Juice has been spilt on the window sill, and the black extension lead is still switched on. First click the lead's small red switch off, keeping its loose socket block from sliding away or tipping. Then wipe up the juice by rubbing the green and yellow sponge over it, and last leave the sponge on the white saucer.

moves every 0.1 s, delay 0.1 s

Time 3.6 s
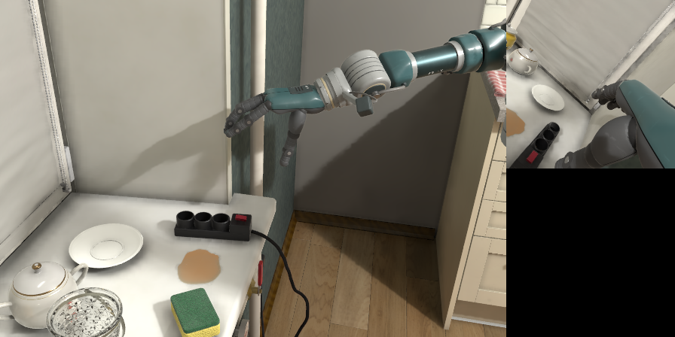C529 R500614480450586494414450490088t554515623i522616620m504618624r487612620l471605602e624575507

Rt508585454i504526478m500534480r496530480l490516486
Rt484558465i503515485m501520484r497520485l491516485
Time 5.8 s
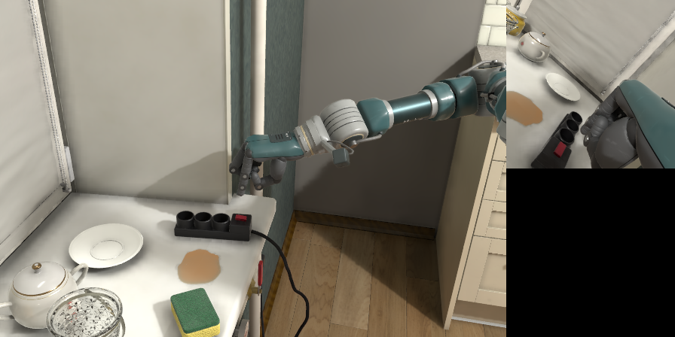C529 R491637474450586494414450490000t521544581i517547624m506544574r490540567l478539560e614600506

R497508497e495506499
Re498502500
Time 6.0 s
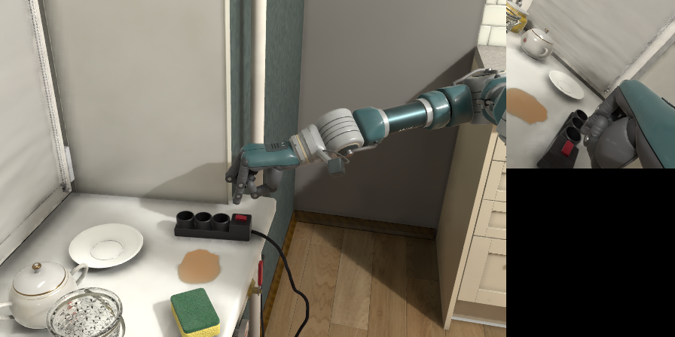C529 R490639474450586494414450490000t521544581i517547624m506544574r490540567l478539560e613602506

hold
hold
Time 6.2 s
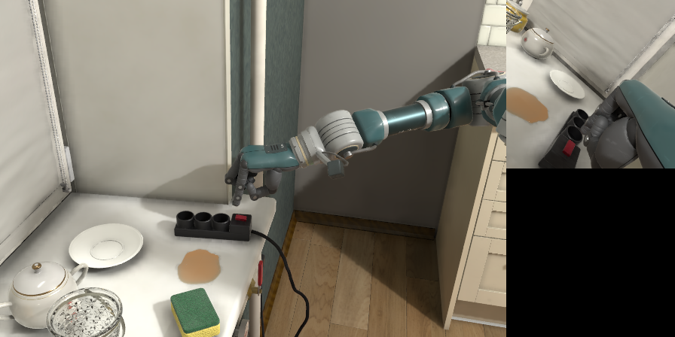C529 R490640474450586494414450490000t521544581i517547624m506544574r490540567l478539560e613602506

hold
hold
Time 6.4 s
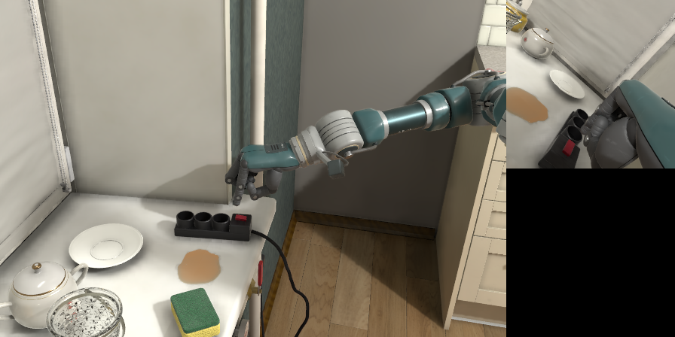C529 R490639474450586494414450490000t521544581i517547624m506544574r490540567l478539560e613602506

hold
hold
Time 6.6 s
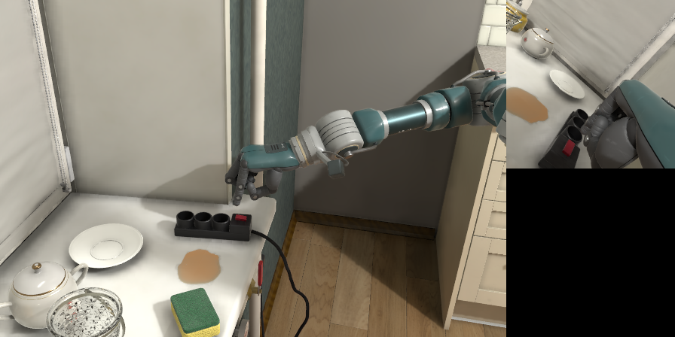C529 R490639474450586494414450490000t521544581i517547624m506544574r490540567l478539560e613602506

hold
R501504499
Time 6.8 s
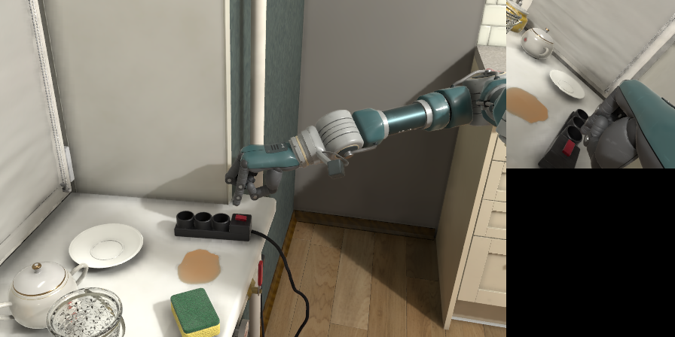C529 R490639474450586494414450490000t521544581i517547624m506544574r490540567l478539560e613602506

R501508499
R501512499
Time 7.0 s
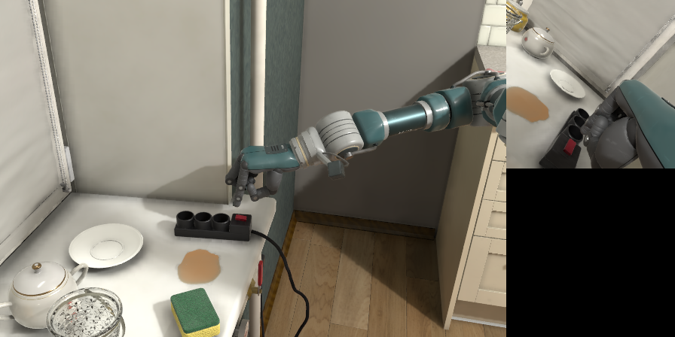C529 R490641474450587494414450490000t521544581i517547624m506544574r490540567l478539560e613603506

R500513499
R500512499
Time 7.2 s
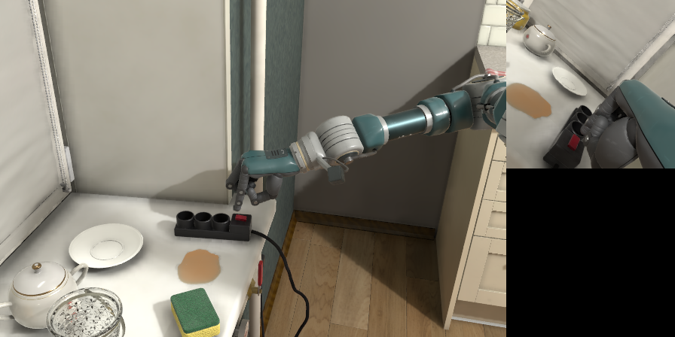C529 R490644474450587494414450490000t521544581i517547624m506544574r490540567l478539560e613605505

R500511499
R501509499
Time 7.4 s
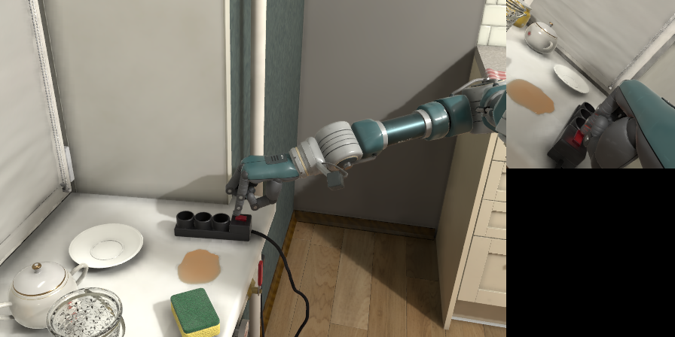C529 R490646474450586494414450490000t521544581i517547624m506544574r490540567l478539560e613606505

R501509499
hold
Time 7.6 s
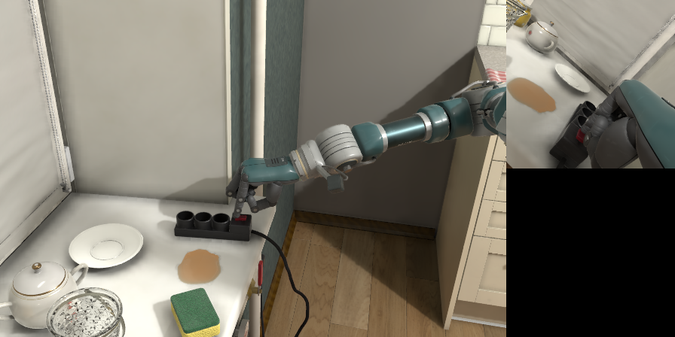C529 R490647473449586494415449490000t521544581i517549625m506544574r490540567l478539560e614607504

hold
R500502500
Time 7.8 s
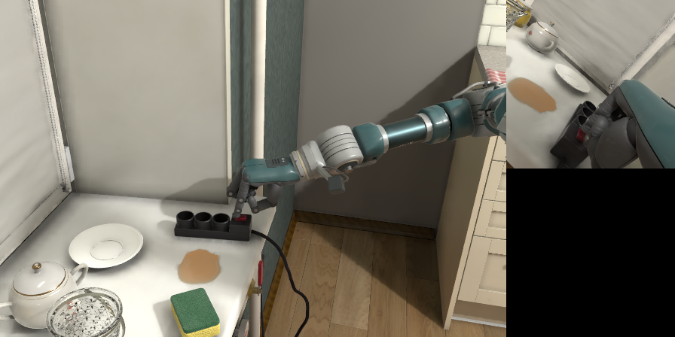C529 R490647473449586494415449490000t521544581i517549625m506544574r490540567l478539560e614607504

R500496500
R500485499
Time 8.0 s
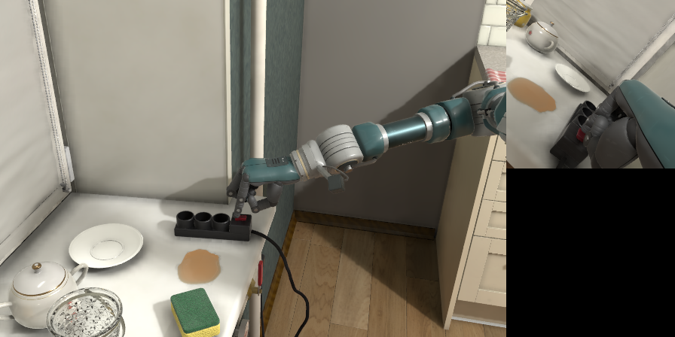C529 R490646474450586494414450490000t521544581i517549625m506544574r490540567l478539560e614606505

R500474498e498485505
R500470492
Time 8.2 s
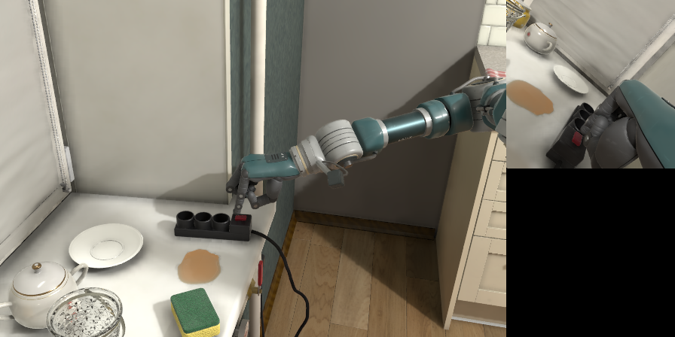C529 R490641474450587494414450490000t521544581i517547624m506544574r490540567l478539560e614603506

R498473487
R498481486
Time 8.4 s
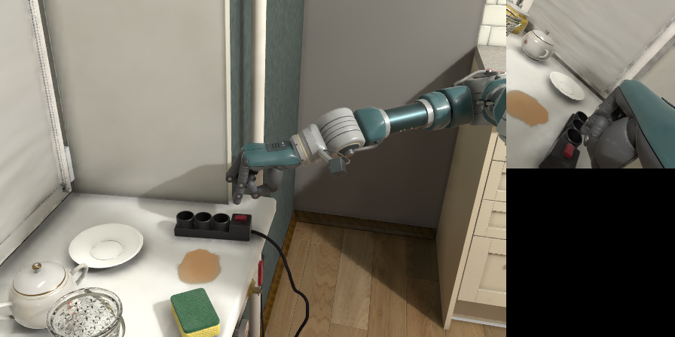C529 R490636471450587494414450490000t521544581i517547624m506544574r490540567l478539560e613602506

R498488489
R499494494
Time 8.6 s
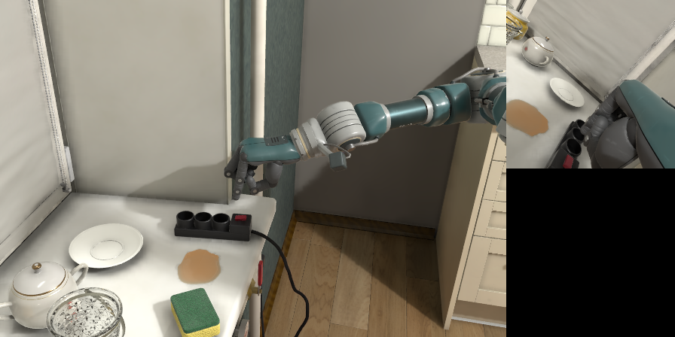C529 R490633469450587494414450490000t521544581i517547624m506544574r490540567l478539560e611601507

hold
hold
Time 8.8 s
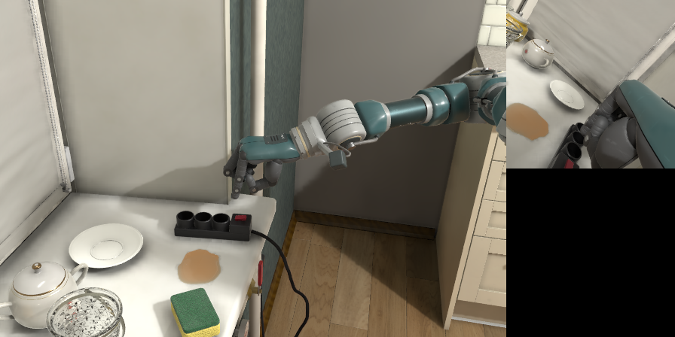C529 R490632469450587494414450490000t521544581i517547624m506544574r490540567l478539560e611601507

hold
Rt500501502i499504501m500500501
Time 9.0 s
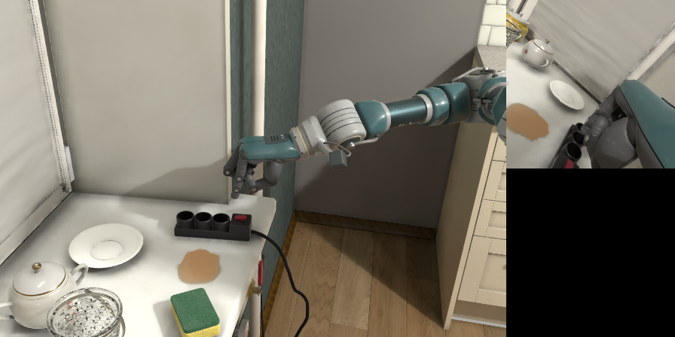C529 R490632469450586494414450490000t521544581i517547624m506544574r490540567l478539560e611601507

Rt499499515i498518504m500501511r500499504l500499501
Rt497483537i499537505m499509532r499501525l501497514
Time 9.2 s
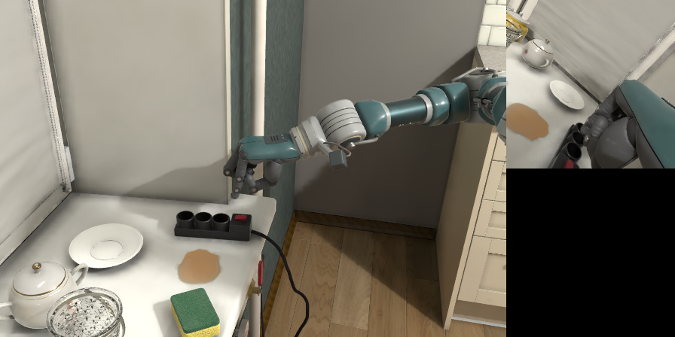C529 R490632469450586494414450490000t521544586i517551626m506543578r490540568l478539560e611601507

Rt495455540i503550500m498537546r497527550l499510538
Rt495450524i502540496m498559535r496554547l495544545
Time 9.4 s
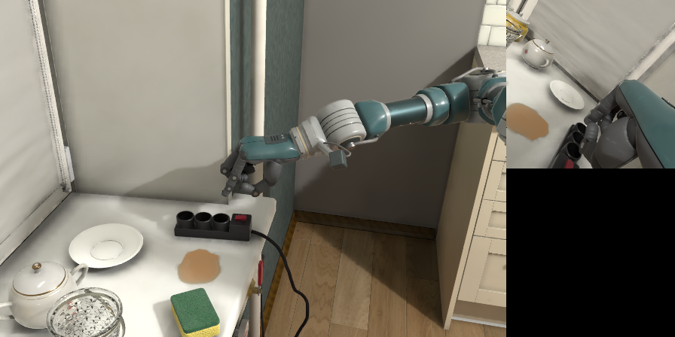C529 R490632469450586494414450490028t518526619i517582629m505555610r489543597l478536579e611601507

Rt497464505i504523495m499550515r498562525l494565525
Rt499483498i503510497m500527502r501534506l497548503
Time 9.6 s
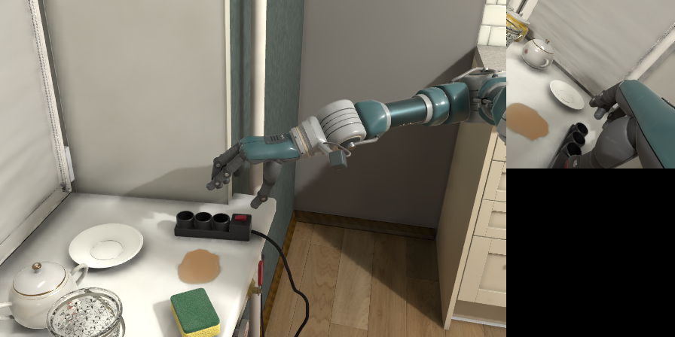C529 R490632469450586494414450490089t515495625i519599626m504598626r487589623l473579610e611601507

Rt500493498r501515498l499524493
Rt500497499r500507498l499509496
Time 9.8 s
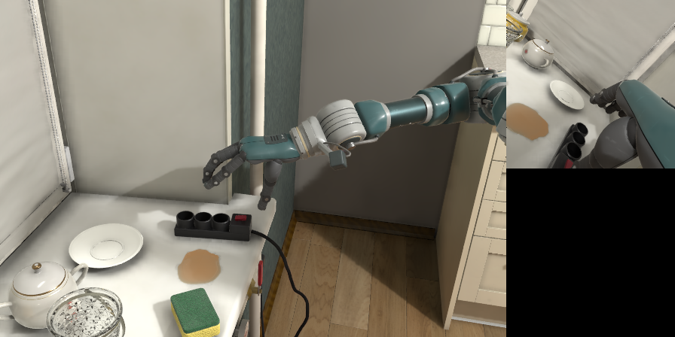C529 R490632469450586494414450490096t515489623i521601626m504606626r488601623l473600604e611601507

Rl499505498
R499499495501499499500t500507502i500498500m500495500r500496500l500498501
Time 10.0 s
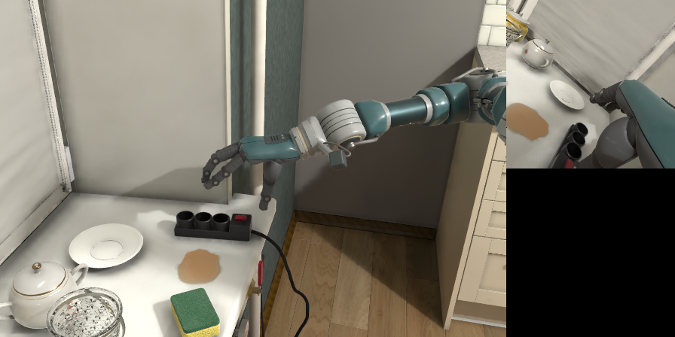C529 R490632469450586494414450490096t515488623i521601626m504606626r487606622l472604602e611601507

R499498490503498498500t500509502i500498500m500489500r500489500l501492504
R496498480505497495500t500508501i500500499r500494500l500496502
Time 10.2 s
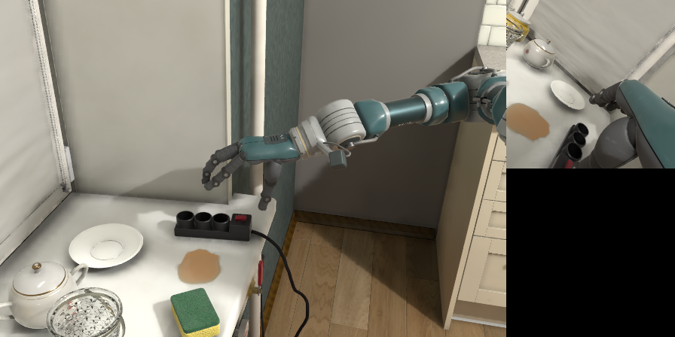C529 R489632467451587495414451488090t515494625i521596627m504600626r488600622l473599605e609600507

R492499470508496492500m500496500r500496500l500497501e463490506
R487500458511495489500t500503499i500504498m500498499r500498500e444485506
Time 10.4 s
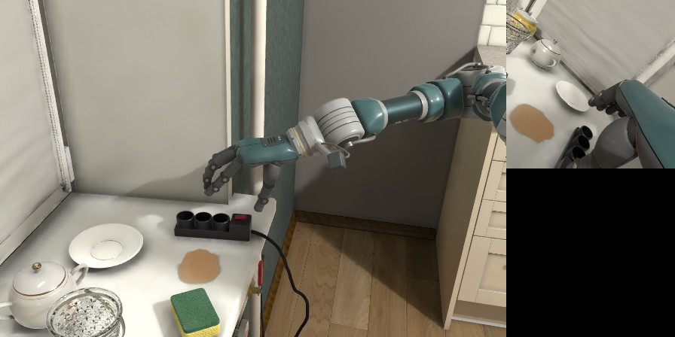C529 R488632462456590498411456484083t515498625i521595627m504596626r488598622l473595607e603598509

R485501450514495488500i500505499m500499500e428478502
R485503445516495488500t500511501i500502500m500496500l499503499e418472495
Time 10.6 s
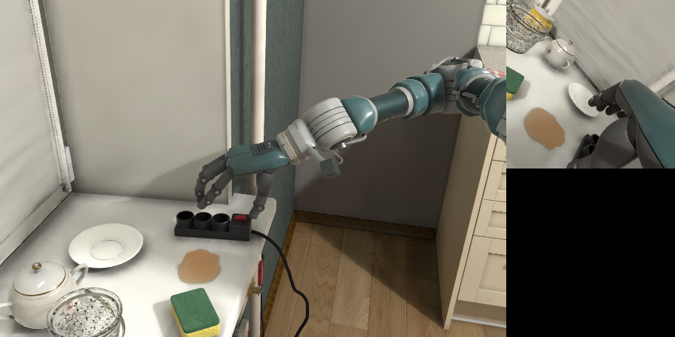C529 R485632452464593505409466477081t515499624i521596627m504595625r488596622l473592608e588594509

R486505443517495489500t500499500i500506498m499500500e412462485
R487507442517495490500t500497500i500501499m500501500e409456472
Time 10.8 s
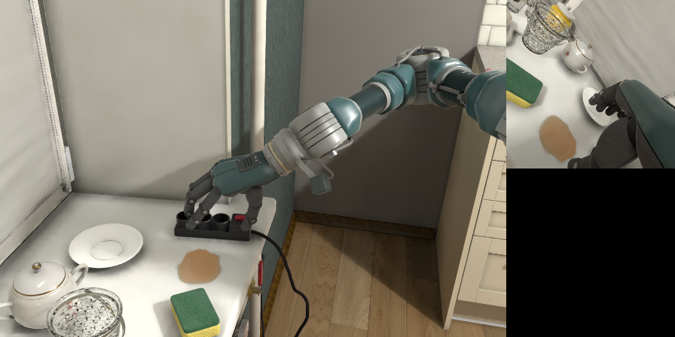C529 R482633441471595515407477470077t515504625i521598626m504593625r488596622l473595607e570587506

R489510440517496491500i500499499
R491510441517497493500i500496500
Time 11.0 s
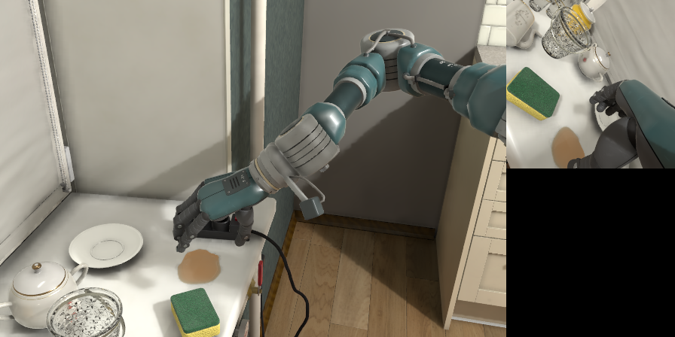C529 R480635429477594526407487466082t515499624i521598626m504595625r488596622l472596607e551578498

R493509446516497495500i500496500
R495507457512497496500t500512501i500496501m500497500
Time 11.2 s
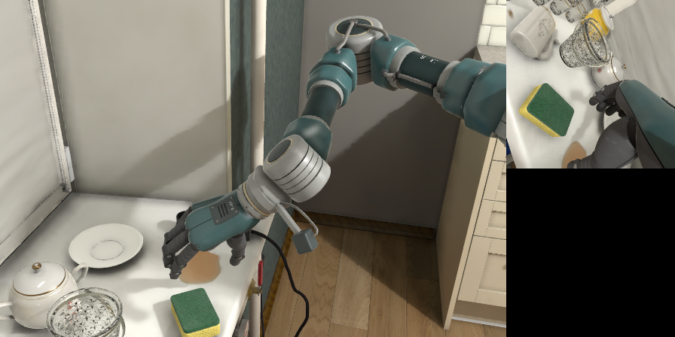C529 R478638418480591537407495463081t515499624i521596626m504595625r488596622l472596607e536571486

R497504471508498498500t500500499i500499500m499500500
R499502485504499499500t500497500m500501500
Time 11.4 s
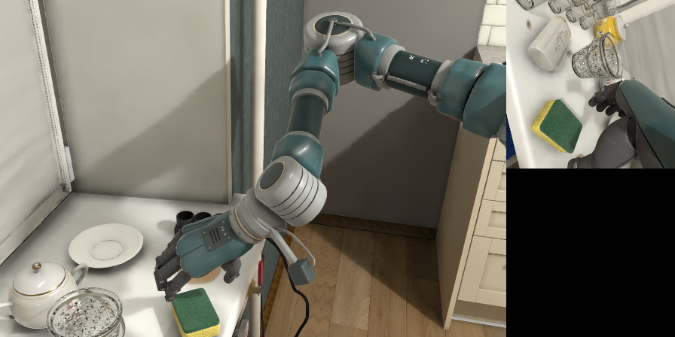C529 R477639411482589542408499461074t515505625i521594626m504593625r488596622l472596607e530569478

R500500494m500501500
Rt500498500
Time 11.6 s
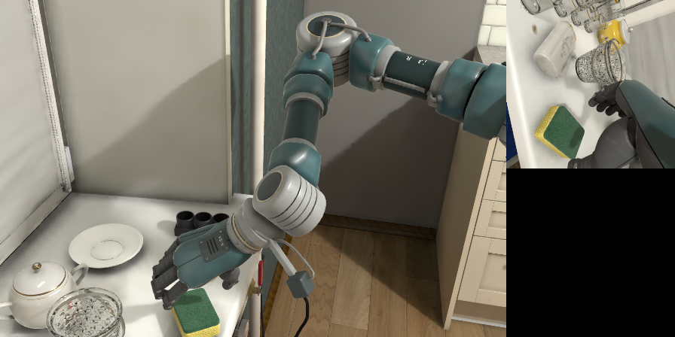C529 R477639410482588543408500461081t515499625i521594626m504594625r488596622l472596607e528569476

hold
hold
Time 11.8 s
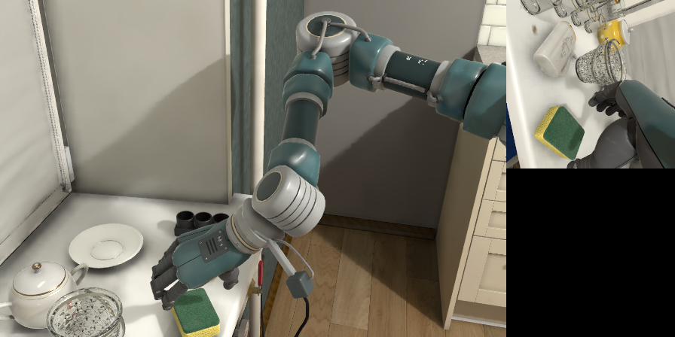C529 R477639410482588543408500461080t515499625i521595626m504594625r488596622l472596607e528569476

R500505502t500501500r500498500l500499500
R499511505t500508501i500497500m500497500
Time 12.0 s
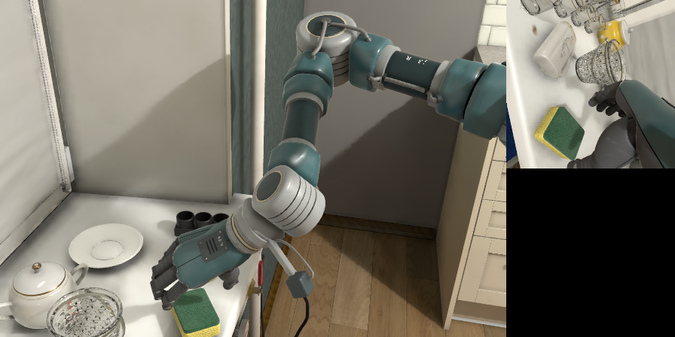C529 R477639410482589543408500461080t515500624i521595626m504594625r488595622l472595607e528569476

R498518509500499500500t500502500i500501500m500499500r500499500
R497522509t500508500i500497500m500497500
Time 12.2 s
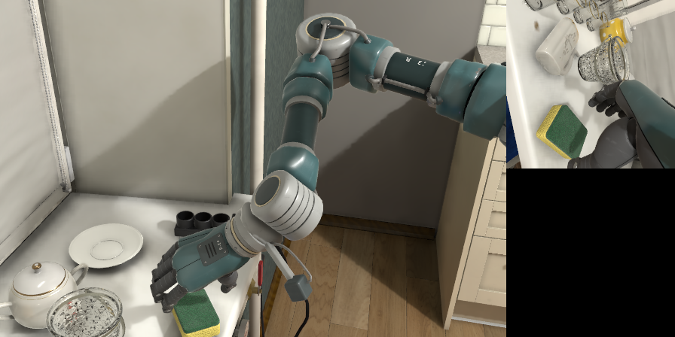C529 R476643412482589543408500460075t515504625i521593626m504593625r488594622l472595607e529570477

R498523507t500496499i501500500m500501500l500498501
R500520503t500499500m500497500r500497500l500491502
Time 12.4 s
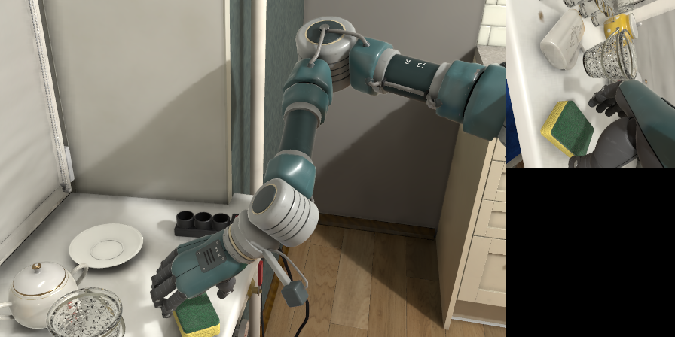C529 R475648413482589543408500460072t515505625i521592626m504592625r488594622l472594607e529572477

R501516500t500504500i500495500m500492500r500492500l500485502
R501511500500499501500t500511500i500490500m500488500r500488500l500486501
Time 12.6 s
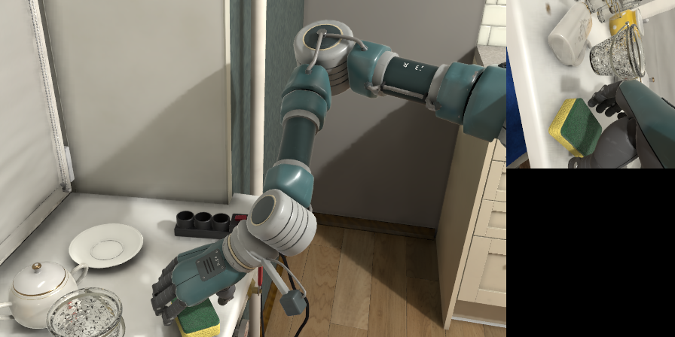C529 R475652414481588543408500460071t515505625i521592626m504589625r488590622l472585609e528573476

R501506500t500510500i500490500m500488500r500488500l500494500
Rt500509500i500490500m500493500r500489500l500497500
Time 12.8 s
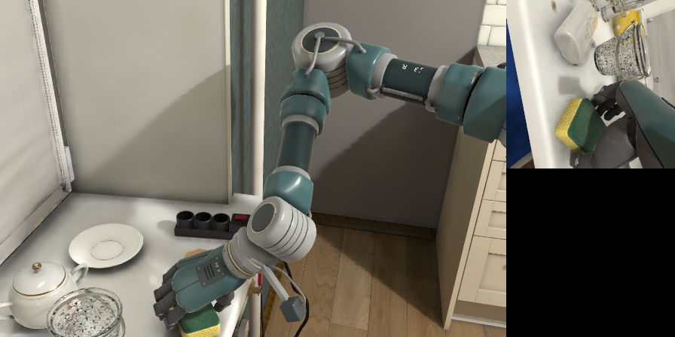C529 R475653414481588543409500459056t515512625i521584626m504581625r488582622l472578609e528574476

Rt500502500i500491500m500495500r500495500
Rt500502500i500495500m500495500r500496500
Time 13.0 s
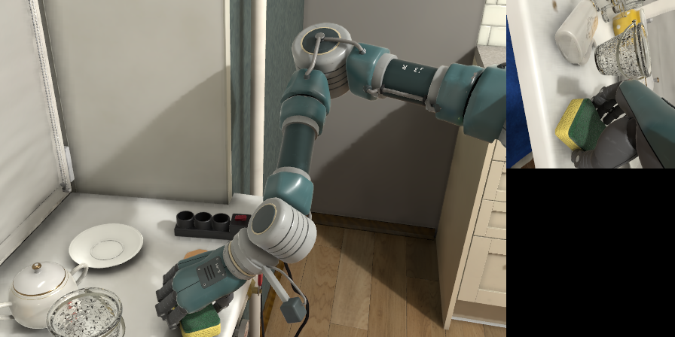C529 R475653414481588543409499459051t515513625i521579626m504578625r488577622l472577609e528574476

Rt500504500i500495500
hold
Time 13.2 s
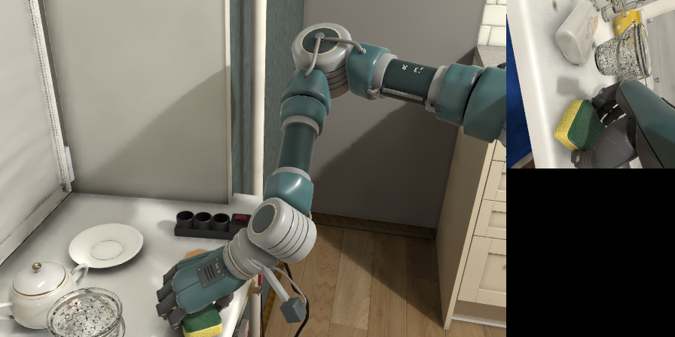C529 R475653414481588543409500459049t515513625i521577626m504576626r488576622l472577609e528574476

hold
Rt500502499i500497499l500499500
